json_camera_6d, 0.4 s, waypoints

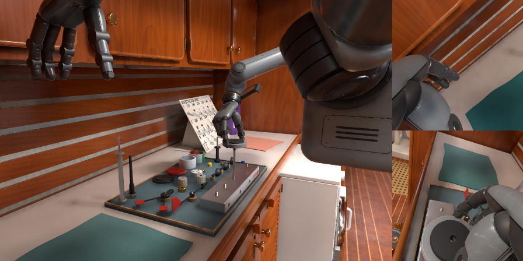R 121 35 917, 22 97 -1, -72 16 -67, 50, tips 17 0 123, 27 88 125, 6 45 63, -14 43 56. L -181 -93 436, 0 98 20, 87 10 -49, 96, tips 17 13 122, 29 -106 123, 6 -107 125, -18 -107 121. Base. Camera 390, -1 -98 -20
{"right": {"position": [0.121, 0.035, 0.917], "rotation": [0.652, -0.159, -0.742, -0.724, 0.159, -0.671], "gripper": 0.050, "thumb": [0.017, 0.000, 0.123], "index": [0.027, 0.088, 0.125], "middle": [0.006, 0.045, 0.063], "ring": [-0.014, 0.043, 0.056]}, "left": {"position": [-0.181, -0.093, 0.436], "rotation": [0.501, -0.174, 0.847, 0.865, 0.099, -0.492], "gripper": 0.096, "thumb": [0.017, 0.013, 0.122], "index": [0.029, -0.106, 0.123], "middle": [0.006, -0.107, 0.125], "ring": [-0.018, -0.107, 0.121]}, "base": [0.000, 0.000, 0.000]}

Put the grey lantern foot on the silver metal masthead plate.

{"right": {"position": [0.120, 0.040, 0.919], "rotation": [0.652, -0.159, -0.742, -0.724, 0.160, -0.671], "gripper": 0.035, "thumb": [0.019, 0.022, 0.123], "index": [0.025, 0.067, 0.123], "middle": [0.006, 0.045, 0.063], "ring": [-0.013, 0.043, 0.056]}, "left": {"position": [-0.182, -0.093, 0.436], "rotation": [0.501, -0.175, 0.847, 0.865, 0.098, -0.492], "gripper": 0.096, "thumb": [0.017, 0.013, 0.122], "index": [0.029, -0.106, 0.123], "middle": [0.006, -0.107, 0.125], "ring": [-0.018, -0.107, 0.121]}, "base": [0.000, 0.000, 0.000]}
